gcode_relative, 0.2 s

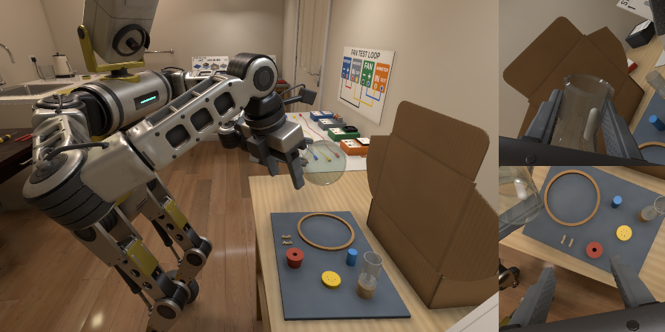R 521 -206 240, 26 26 -93, 76 -65 3, 60. L 552 -102 248, 94 -35 -2, -19 -47 -86, 42. Camera 555 -665 489, -20 87 -45, 98 22 -2

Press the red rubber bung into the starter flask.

T1 G91 G1 X3.0 Y-8.1 Z-19.1 A0.6 B-1.0 C-8.2 S59.8
T2 G91 G1 X1.2 Y-0.1 Z-0.3 A-3.2 B1.2 C0.0 S34.0
